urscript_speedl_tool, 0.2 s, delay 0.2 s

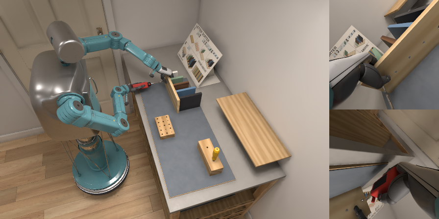R -153 1151 1150, 94 7 32, -31 50 81, 35, tips 6 20 123, 22 69 125, 4 73 126. L 19 1129 1172, 5 100 2, -98 6 -17, 9, tips 18 -41 122, 22 -65 128, 5 -64 127. Base. Camera 1219, 0 78 63, 100 0 0

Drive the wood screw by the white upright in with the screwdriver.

speedl(in_tool([0.000, 0.001, 0.008, 0.00, 0.00, 0.00]), a=5) # right
rq_move(200) # right
set_thumb([0.000, 0.000, 0.000]) # right
set_index([0.000, 0.000, 0.000]) # right
set_middle([0.000, 0.000, 0.000]) # right
speedl(in_tool([0.001, 0.000, 0.002, 0.00, 0.00, 0.00]), a=5) # left
rq_move(255) # left
set_thumb([0.000, 0.000, 0.000]) # left
set_index([0.000, 0.000, 0.000]) # left
set_middle([0.000, 0.000, 0.000]) # left
set_base([0.000, 0.000, 0.00])
